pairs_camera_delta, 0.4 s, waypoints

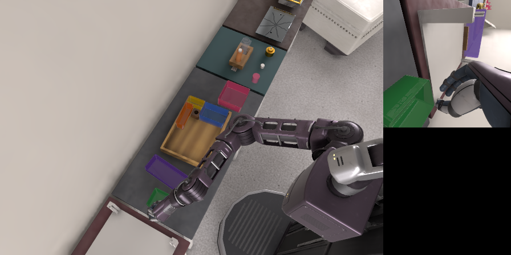R -133 282 1055, -64 1 76, -39 85 -34, 14, tips 13 26 104, 20 53 105, 5 53 105, -8 34 56, -18 33 50. Base. Camera 1143, 0 -44 -90

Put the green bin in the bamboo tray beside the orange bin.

position x=+0 y=+6 z=+15 rotation rx=+0.2 ry=+0.4 rz=-0.2 grip=-1 thumb thumb_x=+0 thumb_y=+0 thumb_z=+0 index index_x=+0 index_y=+0 index_z=+0 middle middle_x=+0 middle_y=+0 middle_z=+0 ring ring_x=+0 ring_y=+0 ring_z=+0 little little_x=+0 little_y=+0 little_z=-1 | base forward=+0 left=+0 turn_left=+0.0
